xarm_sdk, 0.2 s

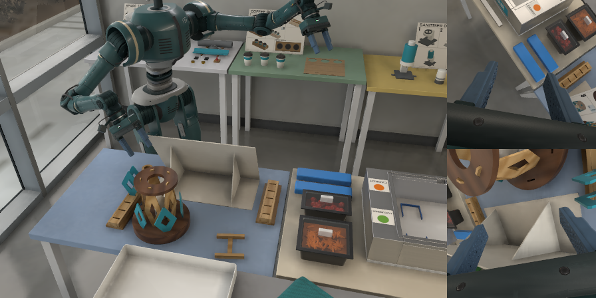R 386 -430 244, 57 13 -81, -74 -35 -57, 90. L 710 251 513, 62 -17 -77, -26 -97 1, 58. Base. Camera 1462 -1093 1055, -58 60 -56, 73 69 -2
right.set_servo_cartesian([385.8, -430.5, 243.7, -144.8, -6.1, -68.8])
right.set_gripper_position(694)
left.set_servo_cartesian([710.2, 250.8, 513.4, 179.5, -40.0, -14.8])
left.set_gripper_position(447)
base.move(0.0, 0.0, 0.0)

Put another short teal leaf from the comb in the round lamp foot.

right.set_servo_cartesian([343.6, -435.6, 206.9, -145.7, -11.1, -70.4])
left.set_servo_cartesian([710.1, 250.5, 513.3, 179.5, -40.0, -14.8])
base.move(0.1, 0.1, 0.0)
